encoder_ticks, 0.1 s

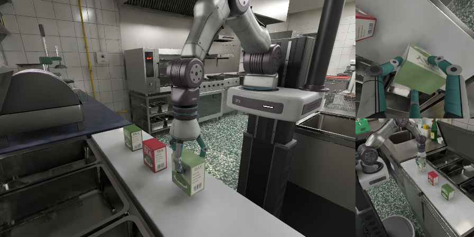R joints -6 54 94 32 -85, 464 43 117, 0 0 -100, -1 100 0, 53, tips 0 -32 123, 29 17 123, -29 17 123. Torso joints 796. Camera 718 350 371, -57 -76 -31, -80 61 -1
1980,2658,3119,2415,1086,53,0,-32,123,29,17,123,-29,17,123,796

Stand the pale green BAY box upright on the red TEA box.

2023,2590,3126,2476,1043,38,0,-25,121,18,11,119,-18,11,119,796
